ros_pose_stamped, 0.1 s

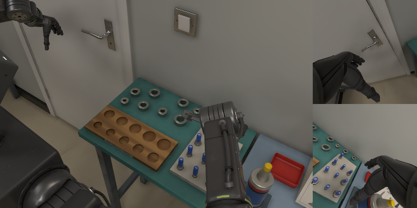R 458 -342 239, 0 1 -100, 100 -1 0, 81, tips 13 -11 103, 20 89 104, 5 90 105, -8 34 56, -18 32 50. L 460 350 266, -1 -1 -100, -92 -40 1, 81, tips 13 10 103, 18 -89 104, 3 -90 105, -11 -90 102, -24 -88 86. Base. Camera -6 -483 846, 55 43 -72, 61 -79 0
right_pose: {position: {x: 0.4577, y: -0.3425, z: 0.2394}, orientation: {x: -0.711, y: -0.703, z: -0.005, w: 0.005}}
right_gripper: {position: 0.0806}
right_thumb: {thumb_x: 0.0127, thumb_y: -0.0106, thumb_z: 0.1032}
right_index: {index_x: 0.0197, index_y: 0.0889, index_z: 0.1043}
right_middle: {middle_x: 0.0053, middle_y: 0.0896, middle_z: 0.1053}
right_ring: {ring_x: -0.0082, ring_y: 0.0337, ring_z: 0.0556}
right_little: {little_x: -0.0182, little_y: 0.0323, little_z: 0.0502}
left_pose: {position: {x: 0.4604, y: 0.3502, z: 0.2662}, orientation: {x: 0.835, y: -0.550, z: -0.002, w: 0.005}}
left_gripper: {position: 0.0806}
left_thumb: {thumb_x: 0.0126, thumb_y: 0.0103, thumb_z: 0.1033}
left_index: {index_x: 0.0177, index_y: -0.0891, index_z: 0.1042}
left_middle: {middle_x: 0.0033, middle_y: -0.0895, middle_z: 0.1052}
left_ring: {ring_x: -0.0105, ring_y: -0.0901, ring_z: 0.1021}
left_little: {little_x: -0.0237, little_y: -0.0879, little_z: 0.0857}
base: {forward: 0.0000, left: 0.0000, turn_left: 0.000}

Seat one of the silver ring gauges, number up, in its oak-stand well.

right_pose: {position: {x: 0.4350, y: -0.3526, z: 0.2029}, orientation: {x: -0.685, y: -0.728, z: -0.010, w: 0.026}}
right_thumb: {thumb_x: 0.0125, thumb_y: -0.0103, thumb_z: 0.1033}
right_ring: {ring_x: -0.0082, ring_y: 0.0334, ring_z: 0.0560}
right_little: {little_x: -0.0176, little_y: 0.0326, little_z: 0.0504}
left_pose: {position: {x: 0.4602, y: 0.3493, z: 0.2666}, orientation: {x: 0.835, y: -0.550, z: -0.002, w: 0.004}}
base: {forward: 0.0001, left: 0.0001, turn_left: 0.000}
